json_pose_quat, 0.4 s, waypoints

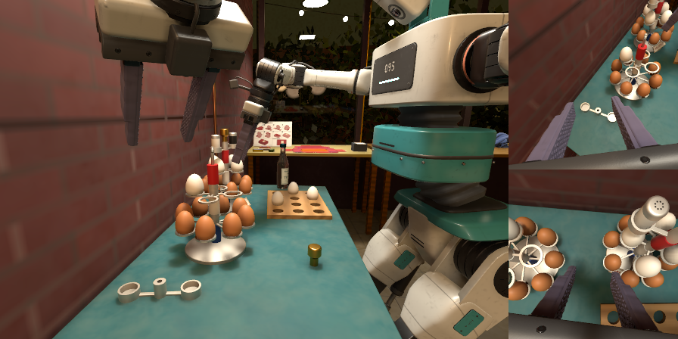R 532 -93 210, 34 -6 -94, -19 -98 -1, 56. L 608 347 316, 38 -60 -71, -84 -54 0, 59. Base. Camera 483 698 339, 1 -98 -21, -100 0 -1
{"right": {"position": [0.532, -0.093, 0.210], "rotation": [0.014, 0.980, -0.095, 0.174], "gripper": 0.056}, "left": {"position": [0.608, 0.347, 0.316], "rotation": [0.186, 0.810, -0.444, 0.335], "gripper": 0.059}, "base": [0.000, 0.000, 0.000]}

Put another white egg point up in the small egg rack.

{"right": {"position": [0.448, -0.182, 0.131], "rotation": [0.002, 0.988, -0.027, 0.149]}, "left": {"rotation": [0.186, 0.811, -0.444, 0.334]}}
